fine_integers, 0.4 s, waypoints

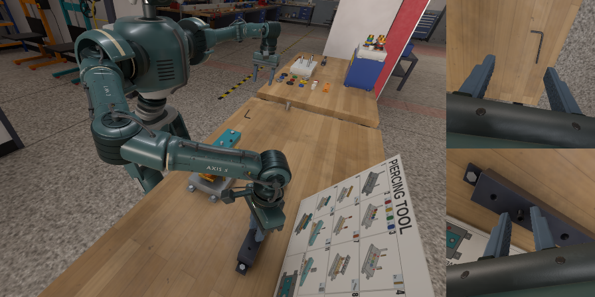R 582 -289 59, 1 -1 -100, -72 70 -1, 26. L 338 346 205, 0 1 -100, -100 -1 0, 65. Base. Camera 626 -613 549, -35 72 -61, 88 47 6
58154,-28893,5883,-12184,28909,-219,2615,33804,34640,20542,-22328,22064,130,6488,0,0,0

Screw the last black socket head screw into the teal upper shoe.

58161,-28844,5885,-12180,28905,-217,15,33812,34641,20543,-22329,22067,127,6462,-21,13,2
